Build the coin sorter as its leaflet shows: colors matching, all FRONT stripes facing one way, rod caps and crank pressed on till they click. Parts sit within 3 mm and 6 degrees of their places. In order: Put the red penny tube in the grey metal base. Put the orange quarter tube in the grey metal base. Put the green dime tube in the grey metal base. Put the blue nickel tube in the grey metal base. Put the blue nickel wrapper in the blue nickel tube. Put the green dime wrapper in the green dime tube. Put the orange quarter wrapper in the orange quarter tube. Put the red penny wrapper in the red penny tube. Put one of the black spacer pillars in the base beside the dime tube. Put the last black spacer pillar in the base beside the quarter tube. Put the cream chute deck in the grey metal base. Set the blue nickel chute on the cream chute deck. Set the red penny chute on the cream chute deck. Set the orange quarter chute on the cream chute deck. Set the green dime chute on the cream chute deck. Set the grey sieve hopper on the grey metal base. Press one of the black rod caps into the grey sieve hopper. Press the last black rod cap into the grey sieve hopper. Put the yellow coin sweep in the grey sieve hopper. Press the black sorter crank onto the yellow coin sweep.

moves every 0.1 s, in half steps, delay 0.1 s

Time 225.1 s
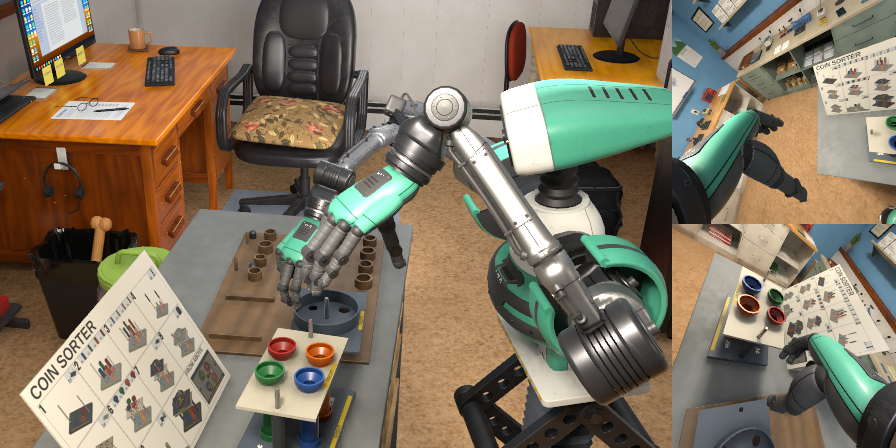C526 R490698580500600500442499418060t515509624i524584626m507584625r490540566l478539559e548651676 L507620467500600500593500537096t515512623i521394624m504394625r487393622l472396602e581631440

R526534608502496499500e593532553
R526534608500496497500
R525540593500496497500
R518550573502496499500
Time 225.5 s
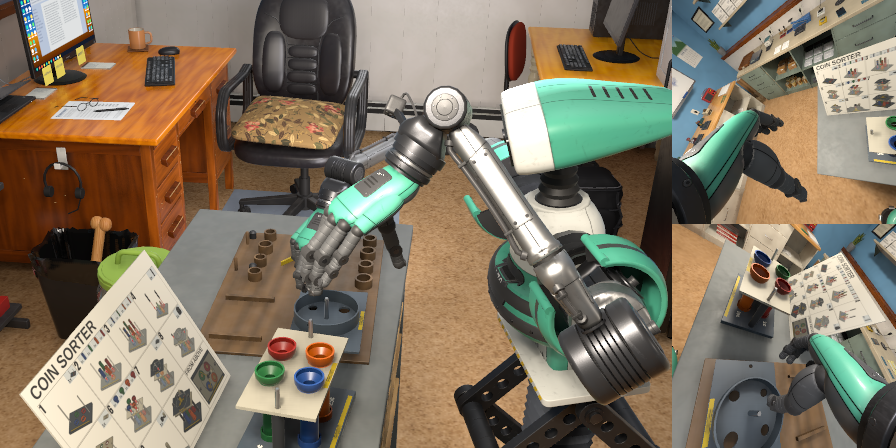C526 R495705602500600499444499417060t515509624i524584626m507584625r490540566l478539559e567657685 L507621467500600500593500537096t515512623i521394624m504394625r487393622l472396602e580631440

R511550545
R505538519
R501522504
R499512498
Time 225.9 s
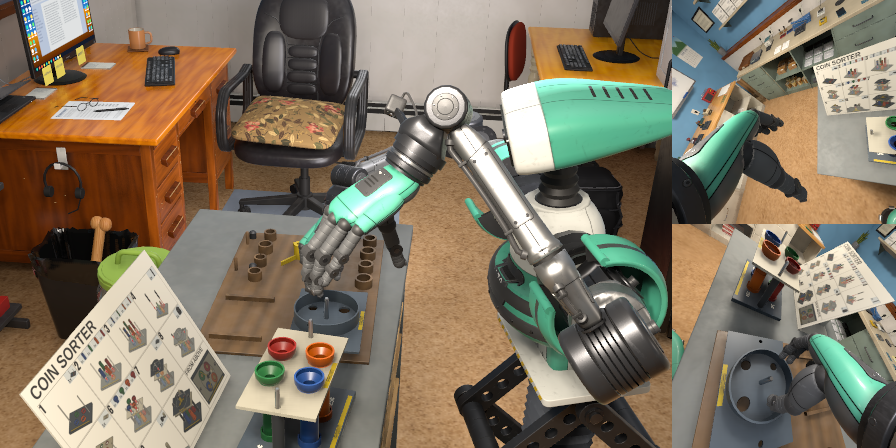C526 R497714610500600500446500416060t515509624i524584626m507584625r490540566l478539559e572659686 L507620467500600500593500537096t515512623i521394624m504394625r487393622l472396602e580631440

hold
hold
hold
hold
